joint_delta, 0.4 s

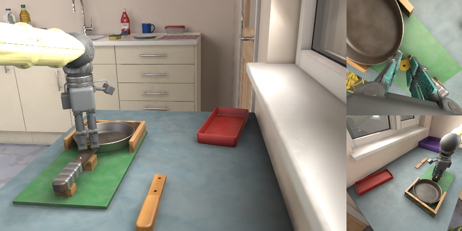R joints 128 52 59 124 -71 -79 -126, 597 -207 77, 1 0 -100, 16 -99 0, 23. Torso joints 403. Camera 717 -999 409, 13 93 -33, 99 -14 -3

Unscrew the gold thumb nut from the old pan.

R499502499499501502496494
